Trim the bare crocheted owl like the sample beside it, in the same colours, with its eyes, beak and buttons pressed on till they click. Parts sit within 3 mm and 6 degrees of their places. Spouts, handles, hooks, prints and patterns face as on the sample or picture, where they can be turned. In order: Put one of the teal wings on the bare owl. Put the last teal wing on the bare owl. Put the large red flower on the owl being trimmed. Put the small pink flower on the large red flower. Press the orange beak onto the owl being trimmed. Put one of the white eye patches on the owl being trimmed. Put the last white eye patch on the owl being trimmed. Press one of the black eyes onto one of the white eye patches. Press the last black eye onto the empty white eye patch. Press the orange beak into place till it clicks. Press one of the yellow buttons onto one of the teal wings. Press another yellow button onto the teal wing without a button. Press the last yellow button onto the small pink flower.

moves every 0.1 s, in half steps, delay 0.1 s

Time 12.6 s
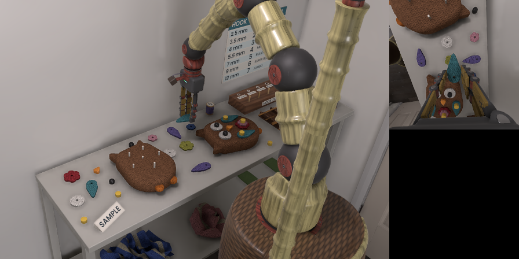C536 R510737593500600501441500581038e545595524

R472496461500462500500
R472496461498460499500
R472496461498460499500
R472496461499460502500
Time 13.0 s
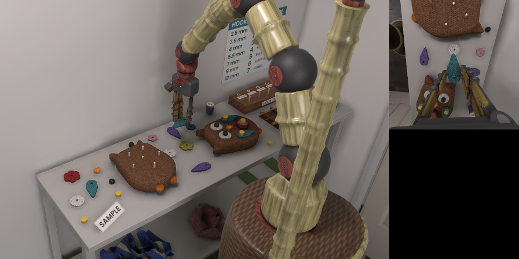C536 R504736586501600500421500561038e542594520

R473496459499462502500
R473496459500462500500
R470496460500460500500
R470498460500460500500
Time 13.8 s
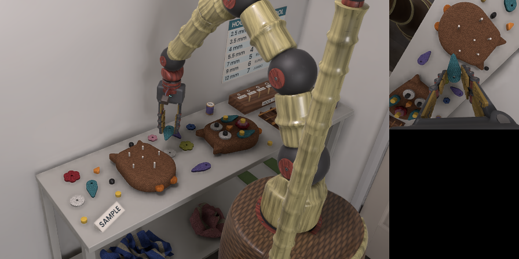C536 R492736570500600500400500509038e537591512

R468498453500462500500
R468496453500460500500
R466496453500460500500
R466496453499460502500
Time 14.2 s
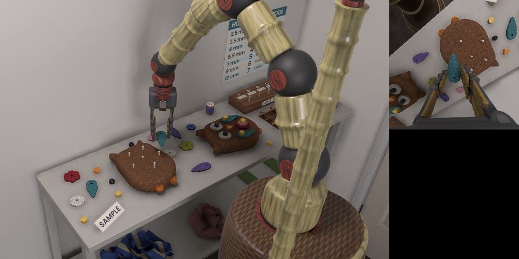C536 R485736561501600501402501481038e533590507

R465498450498462501500
R463498448498462501500
R460500445500462500500
R458500444500462500500
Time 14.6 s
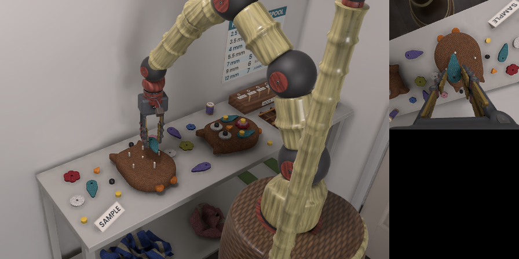C536 R477736550500600500410500456038e530590502

R460502445500466500500
R465504450499472502500
R473506459499480502500
R480506469498486501500
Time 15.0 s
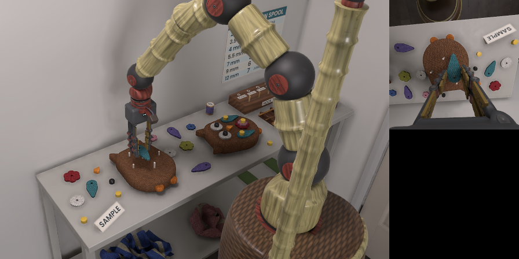C536 R469738540500600501423501436038e525591497

R491506483
R498504493
R502500499500500500500
hold
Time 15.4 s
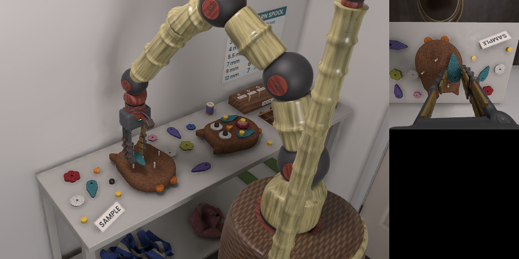C536 R467739536500600500426500433038e524591497

hold
hold
hold
R503498503
R505498504
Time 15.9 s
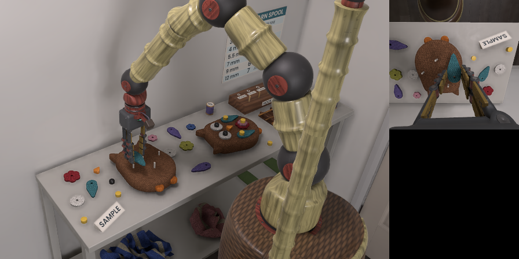C536 R467739536500600500426500433038e524592497

R505498504
hold
hold
R502502501
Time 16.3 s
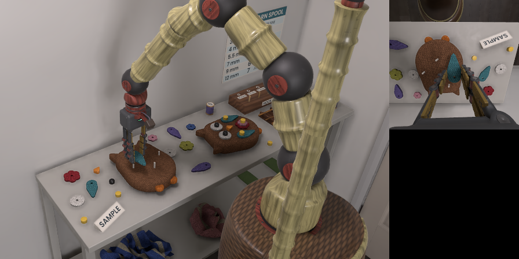C536 R467739537500600500426500433038e524592497

R502508501500498500500
R502518501
R502526501501498502500
R502528499501498502500
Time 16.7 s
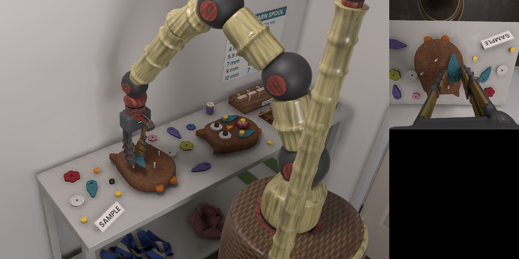C536 R467743537500600500426500432038e522594498

R502526499
R502522501
R502520501
R502518501500500500500
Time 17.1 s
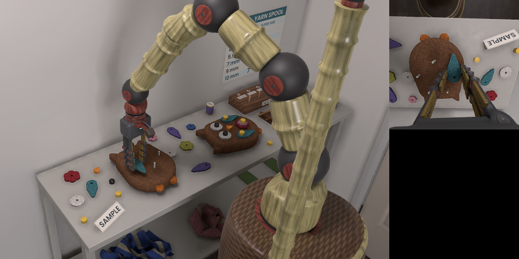C536 R467749537500600500427500432038e520597500

R502516501
R504516501
R502512501
R502508499
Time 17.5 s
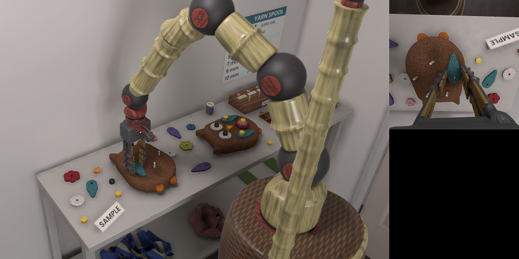C536 R467753537500600500427500432037e518599501

R502502499
hold
R504498501
hold
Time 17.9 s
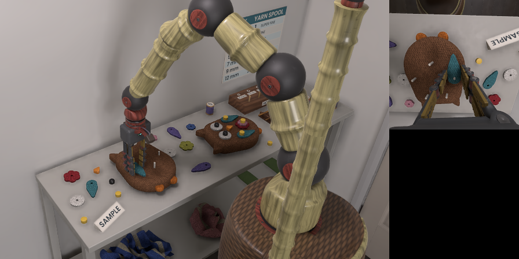C536 R467753537500600500427500432037e518600501

hold
hold
hold
R502500501
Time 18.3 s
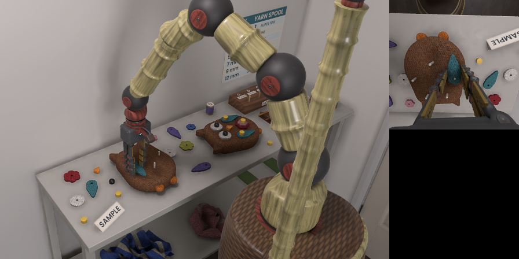C536 R467753537500600500427500432037e518600501

hold
hold
R502498501500500500508
R502496501
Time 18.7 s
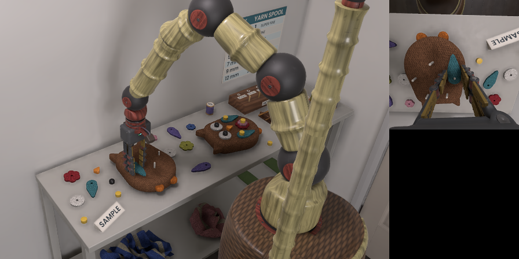C536 R467754537500600500427501432037e517600501

hold
hold
hold
hold
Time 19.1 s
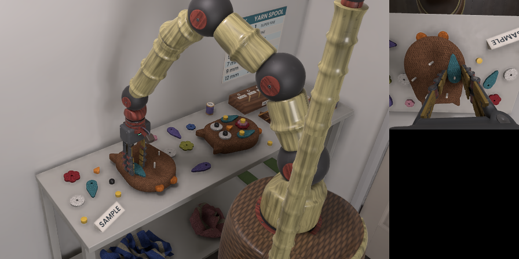C536 R467753537500600500427501432045e518600501

R502496499
Re491498508
hold
hold
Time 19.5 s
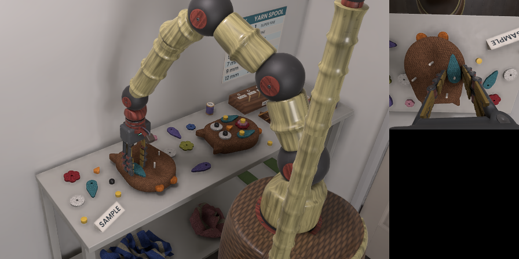C536 R467753537500600500427500432045e517599502

hold
hold
R504488501499500502505
R502478501
R498458499
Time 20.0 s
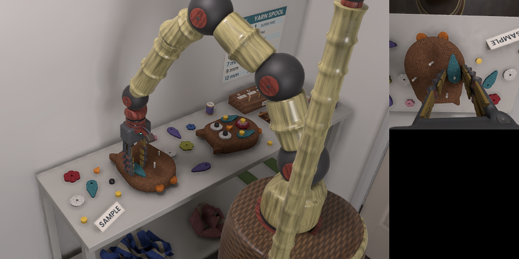C536 R467752537499600500427500432046e518598501

R490446497502502501500
R469436491504508507500
R446442484508516515500
R427456481509524519500
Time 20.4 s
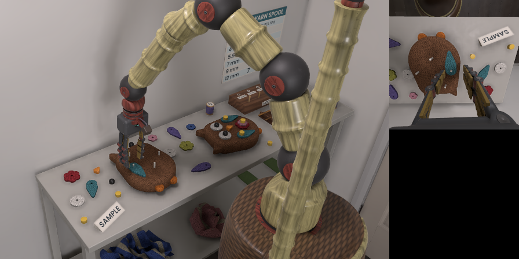C536 R461741535494600504423498436050e522592496

R417474478507526519500
R411492478500528513500
R413504477495528503500
R419522476490528493500
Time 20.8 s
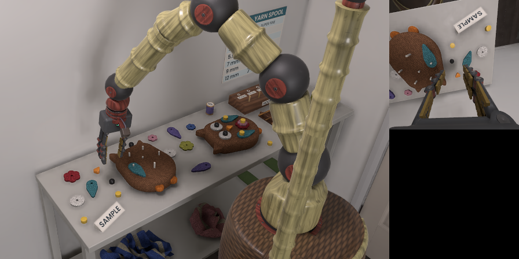C536 R443738531488599507413493452050e516594492

R433538480487524486500
R452552486488520484500
R472554490491514487500
R489546495495508494500
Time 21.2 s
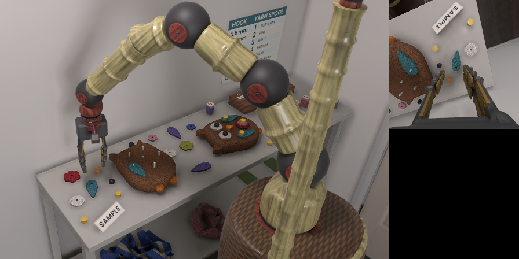C536 R431749527500600501406500466050e502608494

R499532498
R502518499
R502506501
hold
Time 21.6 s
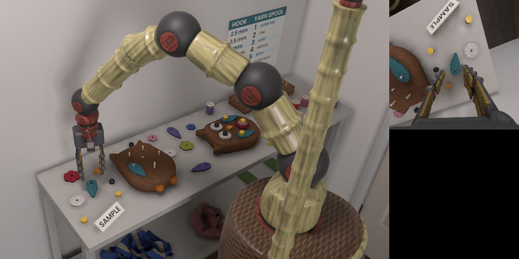C536 R431754527500600500406500467050e500611495

R502498501
hold
hold
R502500501500504500500
R499506502500508500500
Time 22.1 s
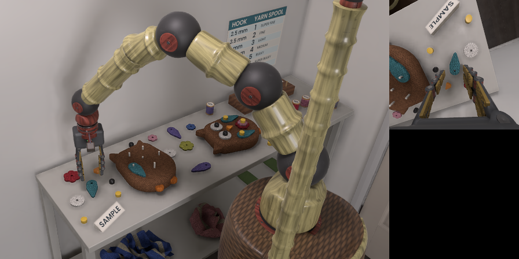C536 R430754527500600500405500468050e500612495

R499520502500510500500
R499534502500510500500
R502544501
R502544501
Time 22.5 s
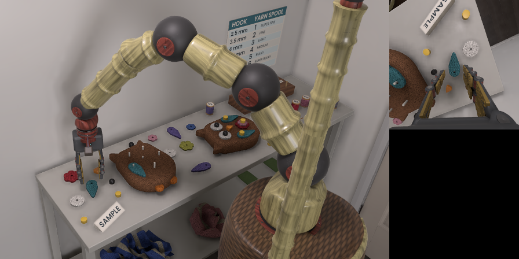C536 R430761527500600500404500474050e497617496

R502538499
R502528499
R504518499
R502508501
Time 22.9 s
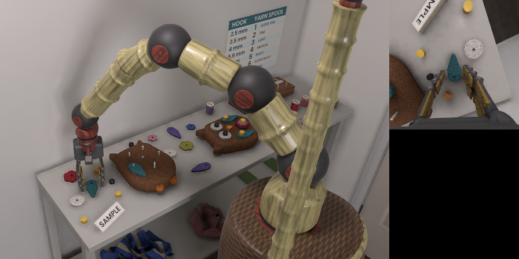C536 R430768527500600500404500474050e495621497

hold
hold
R502498501500500500490
R502496501500500500490
R502496501500500500490
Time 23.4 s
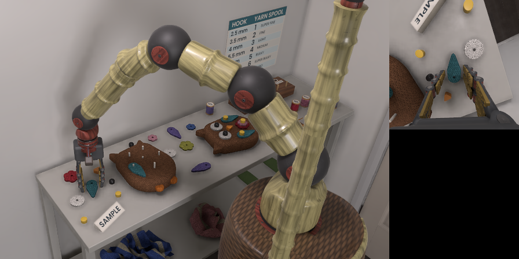C536 R430768527500600500404500474050e494621497

hold
R504496499500500500491
hold
hold
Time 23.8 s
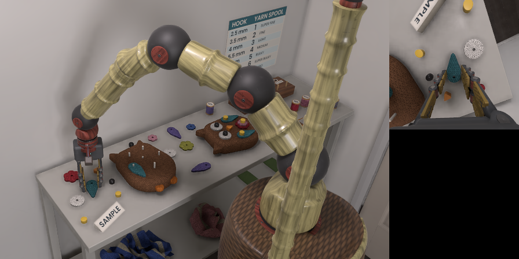C536 R430768527500600500404500474040e495621497

hold
hold
hold
hold
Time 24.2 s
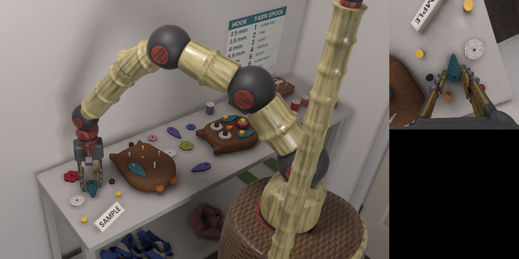C536 R430768527500600500404500474038e495621497

R502488501
R502476501
R504456501
R508440502
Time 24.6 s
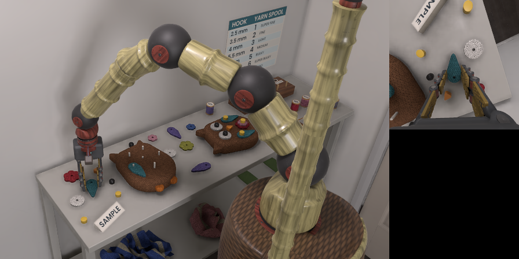C536 R430765527500600500404500474038e496618497

R517422507
R529412515
R549416525500494500500
R567428534500488500500
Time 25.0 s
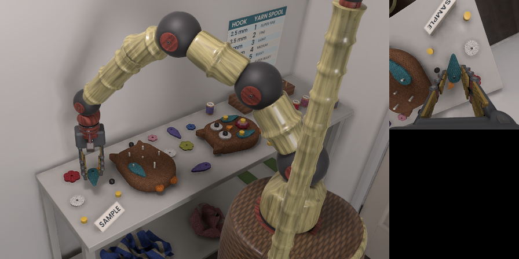C536 R433750529500600501404500473038e504607495

R582448541498482499500
R588462547498478499500
R594480548501474498500
R594486548501472498500
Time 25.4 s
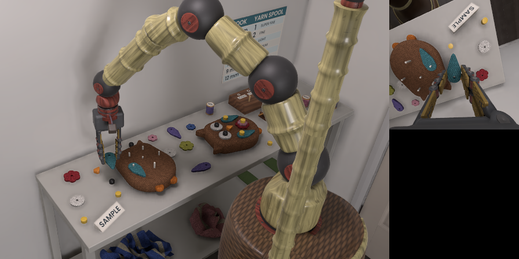C536 R450741538499600500408499461038e516597499

R597494547501470498500
R596498549500470500500
R594502548501472498500
R590502547501476498500
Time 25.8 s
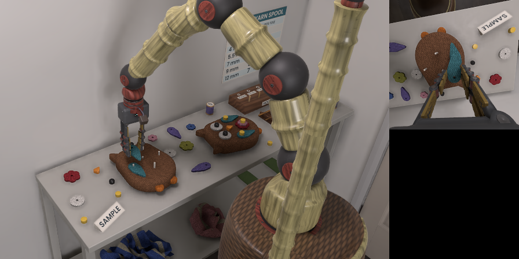C536 R469740547499600500418499442038e526593503

R580504540501480498500
R570506533501486498500
R549508525502490501500
R535510516
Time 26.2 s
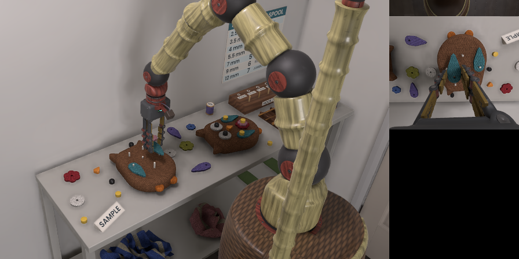C536 R484741555500600499426499432038e532592508

R519508508
R507504504501500498500
Re488500511
R502498499
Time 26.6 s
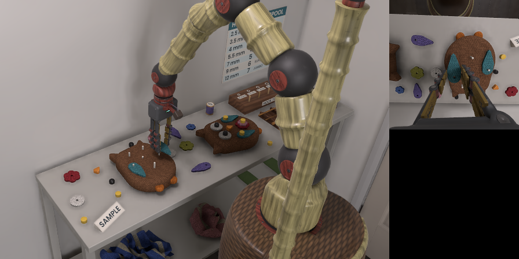C536 R487743557500600500427499431038e533593509

hold
hold
hold
hold
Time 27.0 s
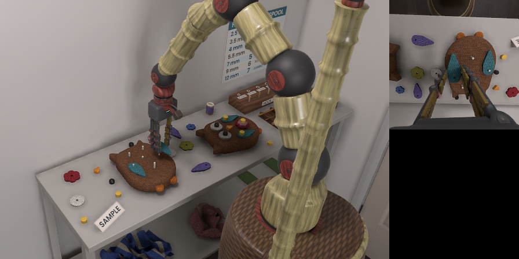C536 R487743557500600500427500431038e532593509

hold
R501498498
hold
hold
R501496498
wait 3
R502502499
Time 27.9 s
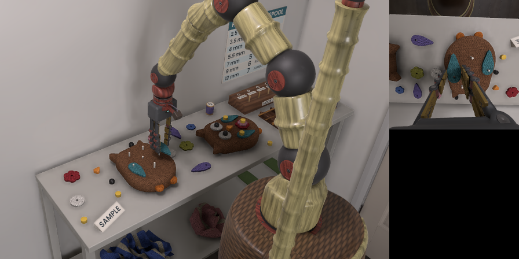C536 R487744557500600500427500431038e532593509

R503508497
R503516497
R503520497
R502522499
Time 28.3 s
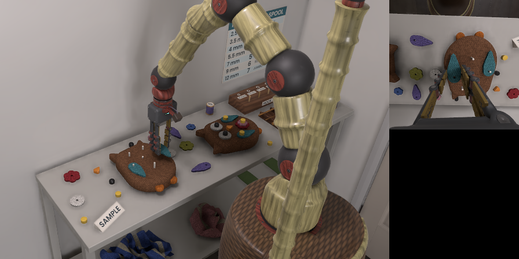C536 R487746557500600500427500431038e532594510

R502518499
R502516501
R502516499
R502516499
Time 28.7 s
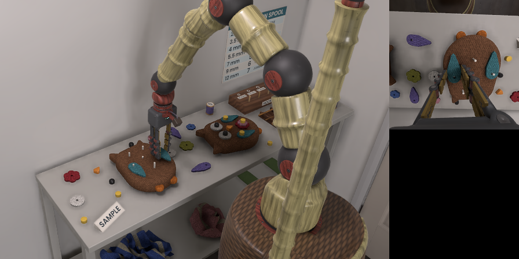C536 R487751556500600500427500431037e529597512

R501514498
R500508500
R502504501
R502500501
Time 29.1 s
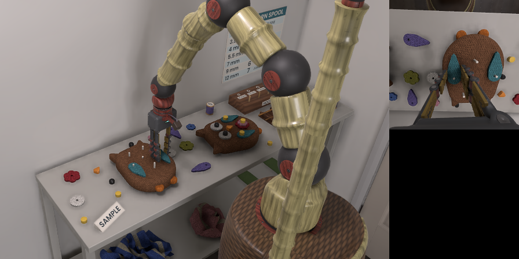C536 R487754556500600500427500431037e529598513

hold
hold
R502498499500498500508
R502496499
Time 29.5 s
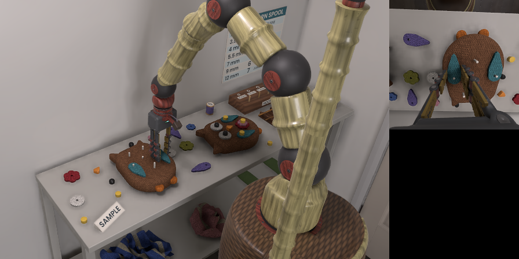C536 R487754557500600500428500431037e529598513

hold
hold
hold
hold
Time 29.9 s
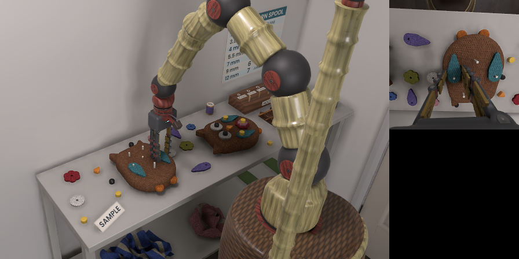C536 R487753556500600500428500431045e529598513

hold
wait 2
R500488500502500501521
R500476500
R497458497
